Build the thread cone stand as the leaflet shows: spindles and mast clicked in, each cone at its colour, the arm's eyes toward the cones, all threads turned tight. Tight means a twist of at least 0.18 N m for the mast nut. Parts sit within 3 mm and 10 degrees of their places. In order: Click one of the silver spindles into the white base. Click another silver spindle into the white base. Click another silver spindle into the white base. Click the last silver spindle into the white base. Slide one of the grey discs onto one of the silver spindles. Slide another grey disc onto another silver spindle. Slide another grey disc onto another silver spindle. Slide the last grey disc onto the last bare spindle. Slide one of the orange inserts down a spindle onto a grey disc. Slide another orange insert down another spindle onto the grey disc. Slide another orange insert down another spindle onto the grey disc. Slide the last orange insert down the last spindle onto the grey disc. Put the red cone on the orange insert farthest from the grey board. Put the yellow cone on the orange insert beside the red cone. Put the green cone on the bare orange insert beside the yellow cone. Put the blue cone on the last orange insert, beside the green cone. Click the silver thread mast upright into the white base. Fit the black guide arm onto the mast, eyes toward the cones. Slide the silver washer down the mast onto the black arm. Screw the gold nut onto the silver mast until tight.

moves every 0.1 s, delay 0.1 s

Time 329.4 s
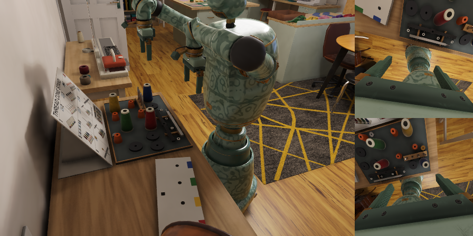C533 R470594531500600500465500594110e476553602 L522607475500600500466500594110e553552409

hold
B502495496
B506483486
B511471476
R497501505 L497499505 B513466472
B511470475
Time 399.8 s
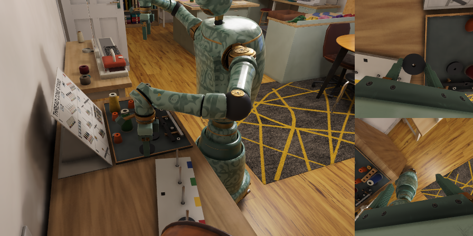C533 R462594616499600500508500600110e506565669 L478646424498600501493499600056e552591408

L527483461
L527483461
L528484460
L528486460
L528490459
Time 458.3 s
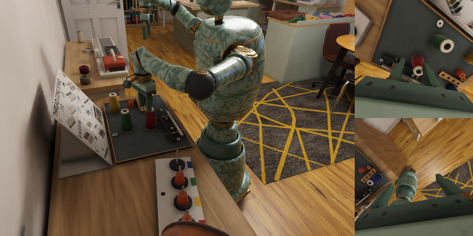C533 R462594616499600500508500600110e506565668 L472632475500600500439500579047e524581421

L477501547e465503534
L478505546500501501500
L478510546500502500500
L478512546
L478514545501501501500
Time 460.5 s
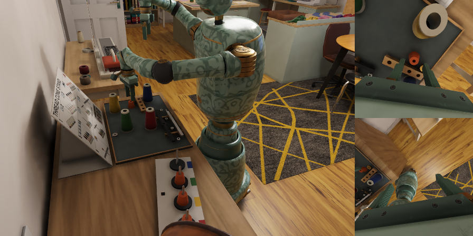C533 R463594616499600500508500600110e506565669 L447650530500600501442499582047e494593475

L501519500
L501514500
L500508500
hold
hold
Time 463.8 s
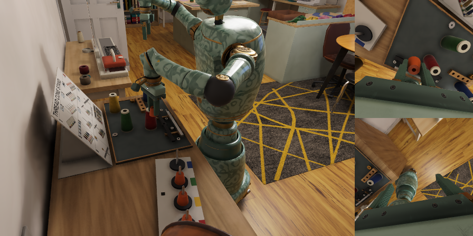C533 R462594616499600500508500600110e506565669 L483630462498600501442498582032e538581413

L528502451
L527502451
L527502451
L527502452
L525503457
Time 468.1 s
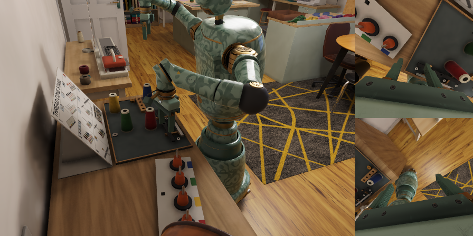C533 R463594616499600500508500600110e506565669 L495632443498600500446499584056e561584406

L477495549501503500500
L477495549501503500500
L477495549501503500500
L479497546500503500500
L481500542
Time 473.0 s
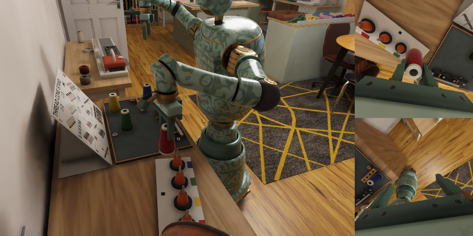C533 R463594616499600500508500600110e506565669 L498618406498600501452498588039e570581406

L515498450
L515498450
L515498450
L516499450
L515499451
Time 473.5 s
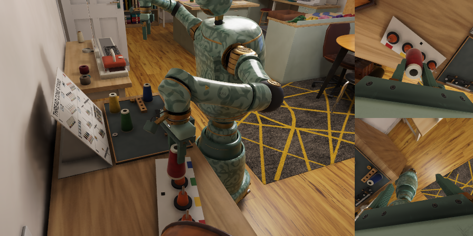C533 R463594616499600500508500600110e506565669 L506617378498600501452498588039e571582406

L513501456
L511504463
L508508474
L505510483
L503506492
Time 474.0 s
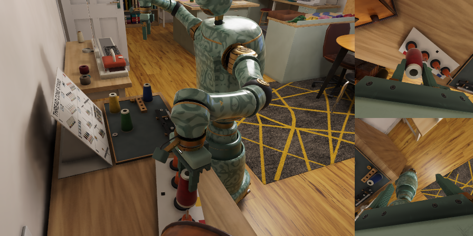C533 R462594616499600500508500600110e506565669 L512618357498600501452498588039e563581406

L501502498
hold
L500499500
hold
hold
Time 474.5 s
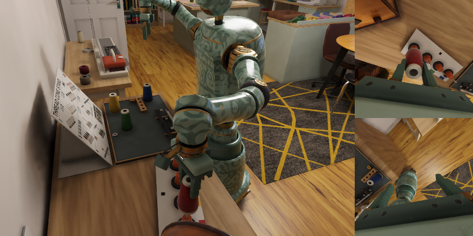C533 R463594616499600500508500600110e506565668 L513620354498600500452499588039e562582406

hold
L500508500499500500500
L499517500499500499500
L500522500
L501523500
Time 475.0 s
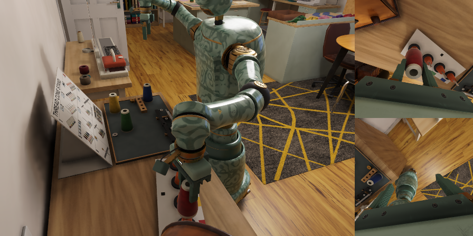C533 R463594616499600500508500600110e506565668 L512625354499600499452500588039e562583406

L501524500
L500523501
L500521500
L501518500
L501514500
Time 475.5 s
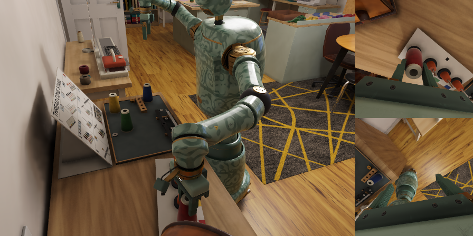C533 R462594616499600500508500600110e506565668 L512638354499600499452500588039e564587406

L500509500
L500504501
hold
L501499500
hold
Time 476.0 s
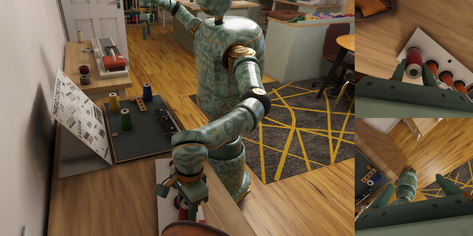C533 R462594616499600500508500600110e506565668 L512642354499600499452500588039e564589406

L500500500500500500513
hold
hold
hold
hold
hold
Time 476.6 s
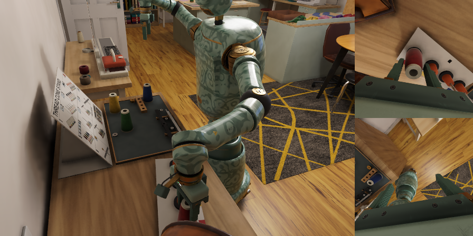C533 R463594616499600500508500600110e506565668 L512642354499600499452500588052e564589406

L500497500
L501487500
L500476502
L496467510
L490464519
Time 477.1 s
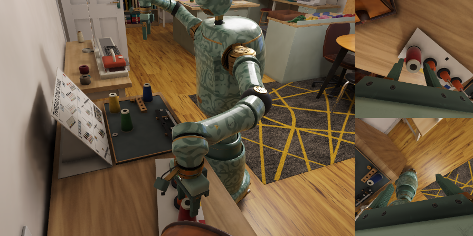C533 R463594616499600500508500600110e506565668 L512635355499600499452500588052e564587406

L484476532
L478491543500501500500e508495499
L475498547
L475499548501501500503
L474499550
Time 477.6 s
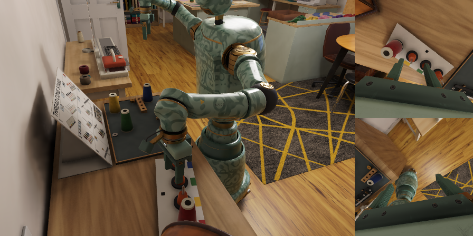C533 R463594616499600500508500600110e506565669 L502626375499600498453501588052e567584406

L474499549
L474499549501501500500
L474499549
L474499549501501500500
L474499550
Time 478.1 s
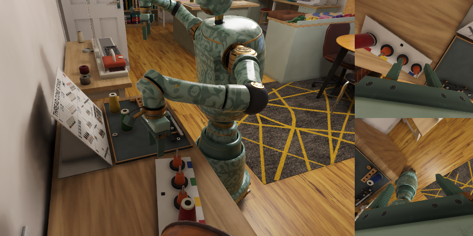C533 R463594616499600500508500600110e506565669 L488626402499600499454501589055e561584406

L475499549501501500500
L475499548
L475499548501501501500
L475499549501502501500
L475500548
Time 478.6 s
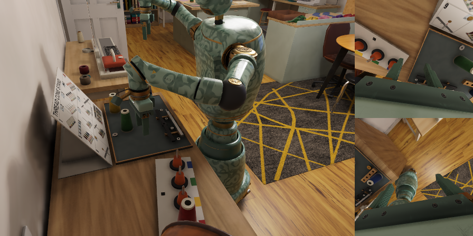C533 R462594616499600500508500600110e506565669 L474625428499600500455500590055e546583410

L474500548
L475501548500501500500
L475502548
L475502548501501501500
L475502547501501501500
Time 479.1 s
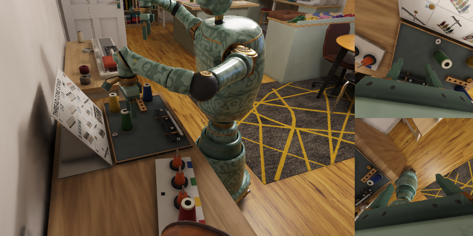C533 R462594616499600500508500600110e506565669 L461626455500600500457500590055e526581420

L475502548
L475502548500501501500
L474502548500502501500
L475502547
L475502547
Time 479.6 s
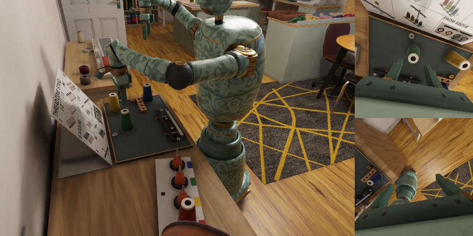C533 R462594616499600500508500600110e506565669 L447627482500600500459500591055e508580438

L475502548501501501500
L474502548
L475502546500501501500
L477504542
L480507536
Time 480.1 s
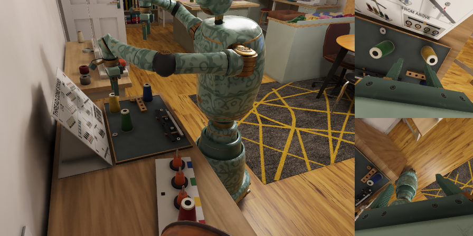C533 R462594616499600500508500600110e506565669 L434629508500600500460500592055e495580465

L486510525
L491510516
L496506507
hold
L500500499
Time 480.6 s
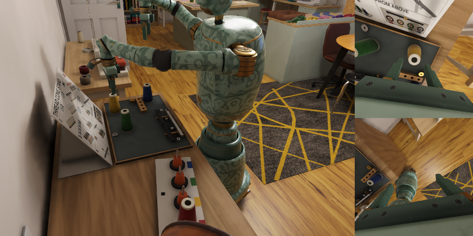C533 R462594616499600500508500600110e506565669 L428633518499600500460499592055e493583484

hold
hold
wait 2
L499509499
L498519500
L499523501501501500500
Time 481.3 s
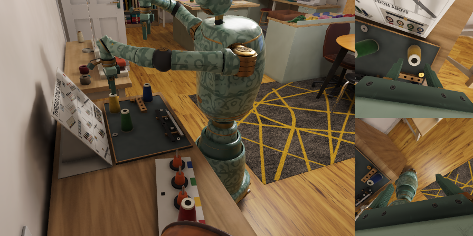C533 R462594616499600500508500600110e506565669 L428633518499600500460499592055e493584484

L500523500
L500520499500500501500
L500515500
L500507500
hold
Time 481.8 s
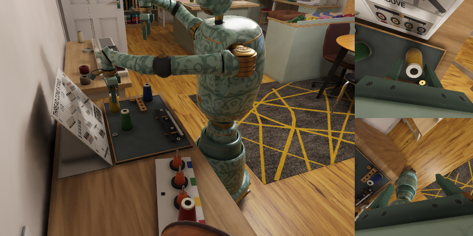C533 R462594616499600500508500600110e506565669 L427646518498600501461499592055e493590485

hold
L501499500500500500460
L501499500500500500460
L500500500500500500460
L500500500500500500490
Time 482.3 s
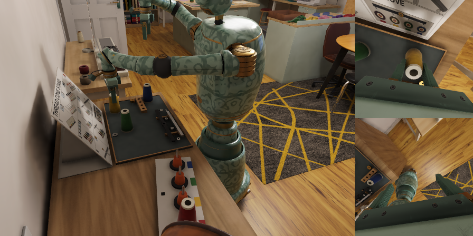C533 R462594616499600500508500600110e506565669 L427647518498600501461498592040e493590485

L500500500500500500490
L501500500500500500490
hold
hold
hold
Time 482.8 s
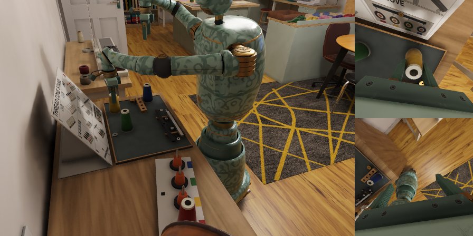C533 R462594616499600500508500600110e506565669 L427647518498600501461499592040e493590485

hold
L502489497
L505477493
L511468483
L517465473
L520464467
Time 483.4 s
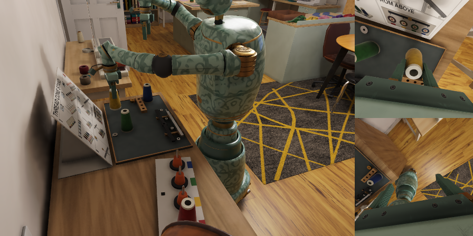C533 R462594616499600500508500600110e506565669 L431636513498600501461499592040e493586477

L521465466
L522465465
L522467464
L524474461
L526483459
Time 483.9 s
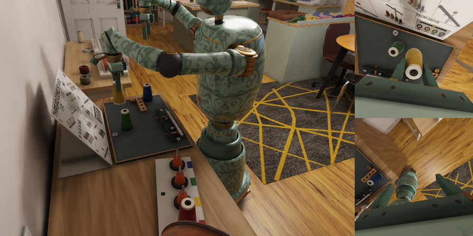C533 R462594616500600500508500600110e506565669 L441620496498600501461498592040e500576453

L527491456
L527496455
L528499454
L528500454
L528500454
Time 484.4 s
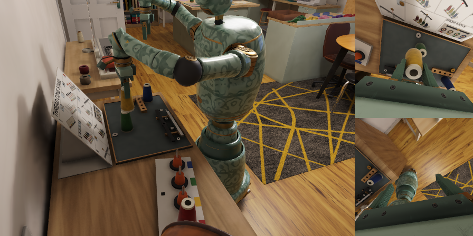C533 R462594616500600500508500600110e506565669 L456615469498600501461498592040e515573431

L528500454
L528500454
L528500454
L528500454
L528500454
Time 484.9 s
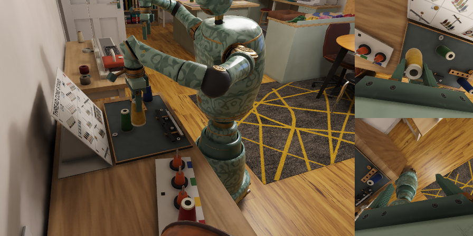C533 R462594616499600500508500600110e506565669 L469616447498600501461499592040e534575416

L528500455
L528500455
L528500455
L528500454
L527500455
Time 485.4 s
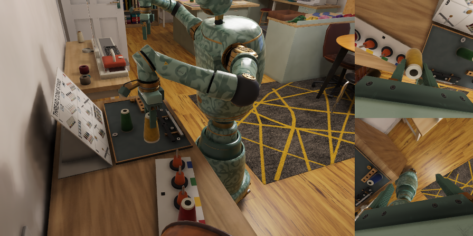C533 R462594616499600500508500600110e506565669 L485616419498600501461498592040e554578408

L527500455
L527500455
L528500455
L528500455
L527500456
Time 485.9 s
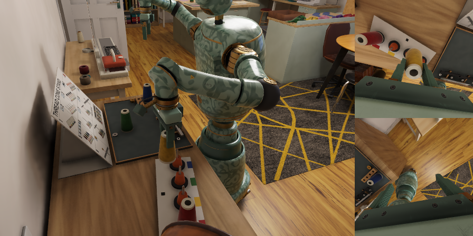C533 R462594616499600500508500600110e506565669 L498616397498600501461498592040e569581406

L524503461
L520505467
L514508477
L509509485
L504506493
